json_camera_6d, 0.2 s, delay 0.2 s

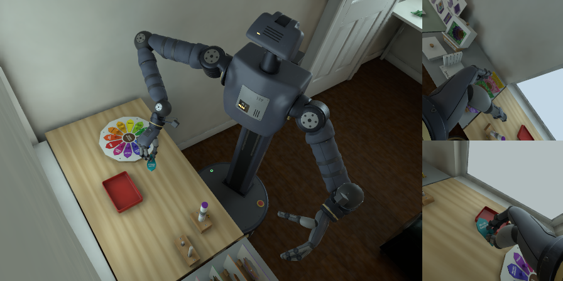R -261 73 1377, 2 82 58, -71 42 -57, 7, tips 15 34 125, 24 56 126, 6 56 126, -10 41 63, -21 39 57. L 212 277 929, -93 12 33, -2 -96 30, 96, tips 15 12 123, 21 -106 124, 4 -106 125, -13 -107 122, -28 -104 102. Base. Camera 1317, 12 -61 -78
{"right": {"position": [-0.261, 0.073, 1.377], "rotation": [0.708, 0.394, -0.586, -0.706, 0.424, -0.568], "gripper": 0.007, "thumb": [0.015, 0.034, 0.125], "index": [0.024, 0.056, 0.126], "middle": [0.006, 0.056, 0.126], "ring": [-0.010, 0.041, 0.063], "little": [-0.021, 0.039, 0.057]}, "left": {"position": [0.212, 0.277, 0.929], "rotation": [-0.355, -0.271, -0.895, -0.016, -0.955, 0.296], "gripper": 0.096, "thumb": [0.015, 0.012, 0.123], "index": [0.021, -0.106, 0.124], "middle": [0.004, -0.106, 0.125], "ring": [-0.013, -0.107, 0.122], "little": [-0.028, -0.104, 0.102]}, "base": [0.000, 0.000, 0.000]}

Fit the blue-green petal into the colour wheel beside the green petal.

{"right": {"position": [-0.294, 0.051, 1.377], "rotation": [0.864, 0.221, -0.452, -0.490, 0.571, -0.658], "gripper": 0.000, "thumb": [0.015, 0.039, 0.123], "index": [0.024, 0.053, 0.125], "middle": [0.006, 0.054, 0.124], "ring": [-0.010, 0.041, 0.063], "little": [-0.021, 0.039, 0.057]}, "left": {"position": [0.212, 0.277, 0.929], "rotation": [-0.355, -0.271, -0.895, -0.016, -0.955, 0.296], "gripper": 0.096, "thumb": [0.015, 0.012, 0.123], "index": [0.021, -0.106, 0.124], "middle": [0.004, -0.106, 0.125], "ring": [-0.013, -0.107, 0.122], "little": [-0.028, -0.104, 0.102]}, "base": [0.000, 0.000, 0.000]}
